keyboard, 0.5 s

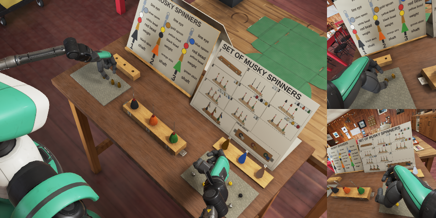R 134 1026 581, -47 58 67, 81 -1 58, 11, tips 18 28 106, 18 65 107, 6 43 74, -10 40 66, -22 39 60. L -215 1112 1025, 24 95 -19, -60 0 -80, 14, tips 15 -27 125, 15 -67 125, 6 -43 74, -10 -40 66, -21 -39 60. Base. Camera 1181, 0 80 60, 100 -1 0

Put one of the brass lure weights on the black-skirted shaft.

R> x1 L> a7 f11 w8
